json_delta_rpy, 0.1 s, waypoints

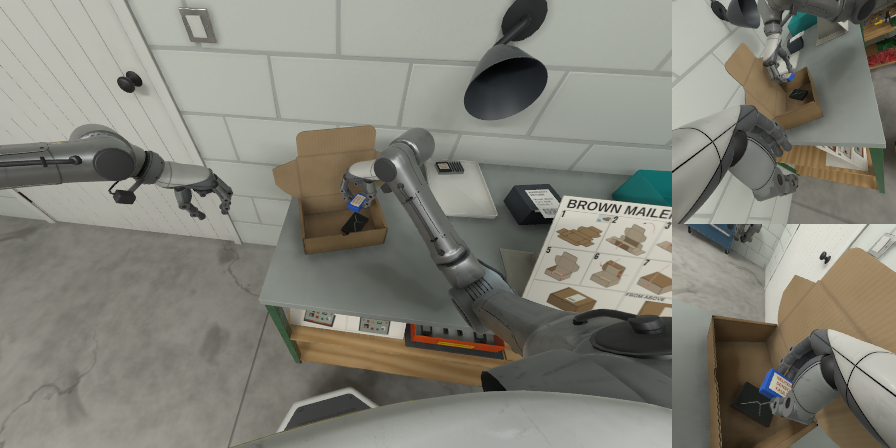R 620 -193 902, 0 0 -100, 73 69 0, 30, tips 15 27 134, 25 73 135, 7 74 135, -11 47 60. L 609 177 964, 0 0 -100, -29 96 0, 34, tips 14 -25 134, 25 -76 136, 7 -76 135, -11 -43 72. Base. Head -13 51. Camera 130 -17 1442, 61 -14 -78, -23 -97 0

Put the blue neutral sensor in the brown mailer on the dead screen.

{"right": {"position": {"x": 0.1, "y": 0.1, "z": -2.0}, "rotation": {"roll": -0.2, "pitch": 0.0, "yaw": 0.0}, "grip": 0.16, "thumb": {"thumb_x": -1.0, "thumb_y": 24.0, "thumb_z": -7.0}, "index": {"index_x": -1.5, "index_y": -12.6, "index_z": -3.3}, "middle": {"middle_x": -1.1, "middle_y": -11.4, "middle_z": -4.5}, "ring": {"ring_x": 0.0, "ring_y": 0.1, "ring_z": 0.0}}, "left": {"position": {"x": 0.1, "y": -0.2, "z": 0.1}, "rotation": {"roll": -0.4, "pitch": -0.2, "yaw": -0.3}, "thumb": {"thumb_x": 0.3, "thumb_y": 0.0, "thumb_z": 0.0}, "index": {"index_x": 0.0, "index_y": -0.2, "index_z": 0.0}, "middle": {"middle_x": -0.5, "middle_y": 1.5, "middle_z": -0.3}, "ring": {"ring_x": 0.0, "ring_y": -0.1, "ring_z": 0.6}}, "base": {"forward": -0.1, "left": 0.1, "turn_left": 0.0}, "head": {"pan": 0.6, "tilt": -0.1}}
